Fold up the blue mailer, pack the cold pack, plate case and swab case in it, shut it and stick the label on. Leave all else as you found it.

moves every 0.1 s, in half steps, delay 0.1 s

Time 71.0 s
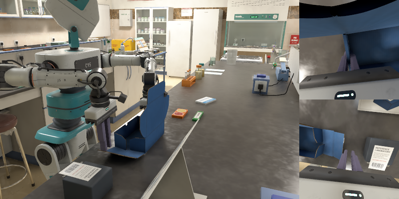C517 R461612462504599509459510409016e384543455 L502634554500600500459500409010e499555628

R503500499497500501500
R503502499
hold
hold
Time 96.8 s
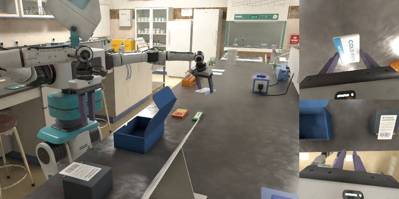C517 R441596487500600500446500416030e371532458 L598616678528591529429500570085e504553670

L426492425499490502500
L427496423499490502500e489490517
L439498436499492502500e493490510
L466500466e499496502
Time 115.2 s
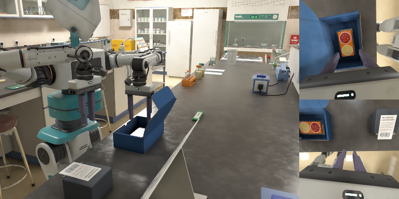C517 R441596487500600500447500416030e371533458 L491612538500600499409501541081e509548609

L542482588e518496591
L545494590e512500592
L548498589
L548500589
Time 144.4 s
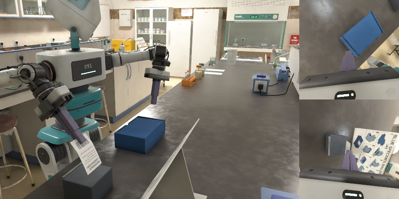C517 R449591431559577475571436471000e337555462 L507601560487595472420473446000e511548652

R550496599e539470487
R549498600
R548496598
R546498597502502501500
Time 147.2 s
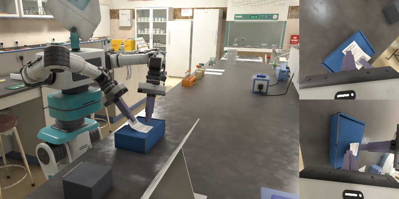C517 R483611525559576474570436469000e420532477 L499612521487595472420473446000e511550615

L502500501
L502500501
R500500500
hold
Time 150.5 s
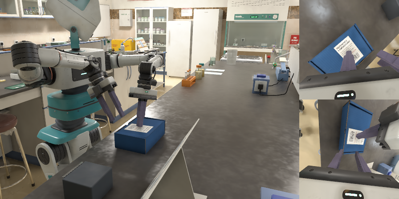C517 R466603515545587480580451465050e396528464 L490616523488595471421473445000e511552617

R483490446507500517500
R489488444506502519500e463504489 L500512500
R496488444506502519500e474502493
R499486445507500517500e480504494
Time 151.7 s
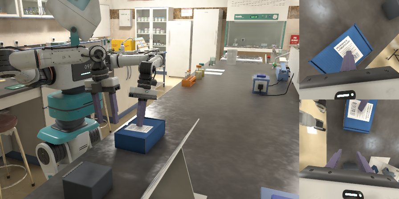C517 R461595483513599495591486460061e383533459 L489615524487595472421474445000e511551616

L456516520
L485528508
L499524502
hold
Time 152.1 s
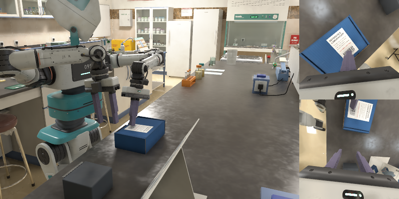C517 R461595483513599494591486460061e383533459 L481617527488595472421474445000e512550618

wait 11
R503502499
hold
hold
hold
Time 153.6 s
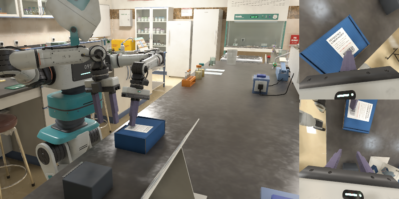C517 R462595483513599494591486460061e383533459 L481617527487595472421473445000e512550618

L507476513507488499540
L515442528514478499540
L523436551515476497540
L532454573515476497540
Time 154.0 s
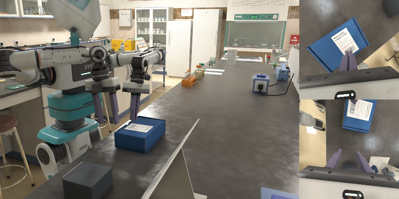C517 R462595483513599494591486460061e383533459 L483609531491597477427478436015e511546619

L539470584513478498535e501470562
L540476587513478498500
L537478588514478499500
L538478586514480499500
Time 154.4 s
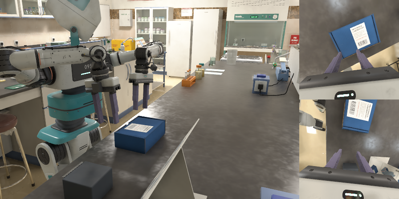C517 R462595483513599494591486460061e383533459 L490603548496599484437485424060e511540631

L538478586514480499500
L538476586515478497500
L537476588517478498500
L537480580514480499500e487490550
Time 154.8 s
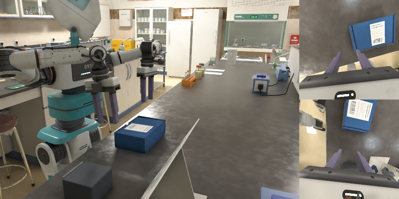C517 R462595483513599494591486460061e383533459 L499598569500600495452495412060e510538645

L523488551509488500500
hold
hold
hold
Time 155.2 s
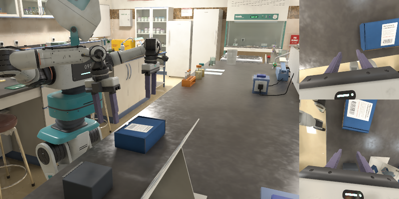C517 R462595483513599494591486460061e383533459 L503595578500600500459500409060e508537652

hold
hold
hold
hold
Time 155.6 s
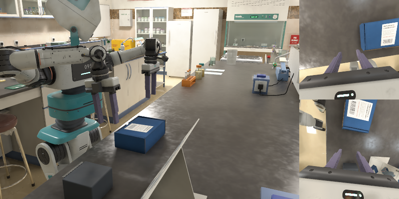C517 R462595483513599494591486460061e383533459 L503595578500600500459500409060e508537652

hold
hold
hold
hold
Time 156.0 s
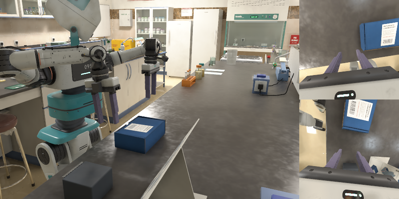C517 R462595483513599494591486460061e383533459 L503595578500600500459500409060e508537652

done
